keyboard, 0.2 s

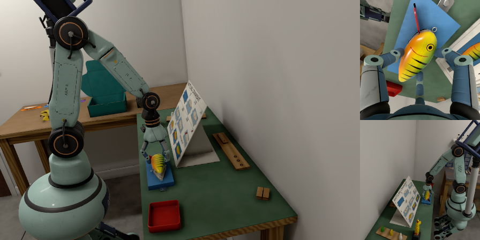R -141 566 929, 5 99 -9, 98 -4 18, 68, tips 0 -45 147, 36 20 146, -35 20 146. Base. Camera 625, -4 40 92, 99 10 0

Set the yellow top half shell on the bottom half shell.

> d1 f3 w1 e1 x15
